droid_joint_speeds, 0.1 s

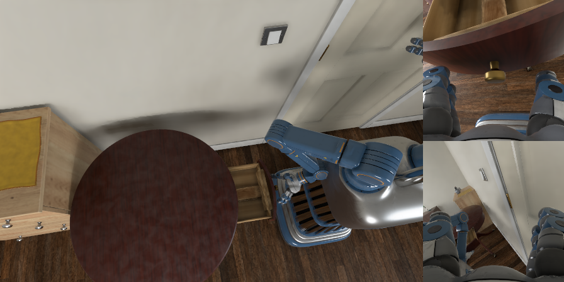R joints 3 7 -19 134 79 73 -32, 392 -112 1186, 39 92 -7, 82 -38 -43, 115, tips 0 -72 116, 15 70 117, -15 70 117. L joints 52 93 -5 129 42 -99 108, 67 365 665, -15 77 -62, 97 -1 -26, 115, tips 0 71 116, 15 -69 118, -15 -69 118. Torso joints 201. Camera -98 735 1890, 36 -6 -93, -16 -99 0

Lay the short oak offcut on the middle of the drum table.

[0.00, 0.00, 0.00, 0.00, 0.00, 0.00, 0.00, 0.00, 0.000, 0.000, 0.000, 0.000, 0.000, 0.000, 0.000, 0.000, 0.000, -0.10, -0.42, 0.36, 0.30, 0.37, 0.23, -0.28, 0.13, 0.000, -0.071, -0.006, 0.000, 0.059, 0.003, 0.000, 0.058, 0.004, 0.000]
